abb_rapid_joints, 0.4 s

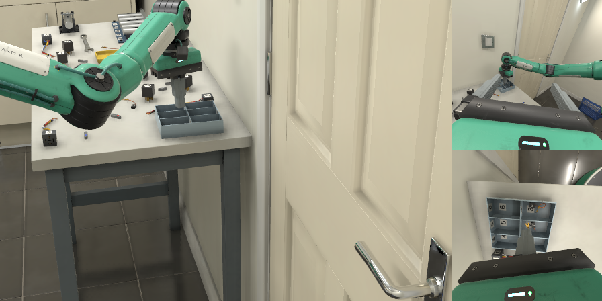R joints 61 23 -52 70 -128 102 134, 723 -209 60, 3 -6 -100, -98 19 -4, 0. L joints 21 22 5 135 -91 75 -18, 463 134 349, 32 -94 -7, -95 -33 2, 110. Torso joints 670. Camera -167 -1612 714, 53 73 -43, 80 -59 -2
T_ROB_R: MoveAbsJ [60.7,22.7,-52.5,69.7,-128.4,102.0,134.4], vmax, fine, tool0;
T_ROB_R: g_MoveTo 0.0;
T_ROB_L: MoveAbsJ [21.3,21.7,5.1,135.3,-90.6,74.9,-18.2], vmax, fine, tool0;
T_ROB_L: g_MoveTo 110.0;
Set_torso [670.5];

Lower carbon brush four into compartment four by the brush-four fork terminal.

T_ROB_R: MoveAbsJ [60.6,22.0,-50.8,68.0,-127.2,102.0,137.2], vmax, fine, tool0;
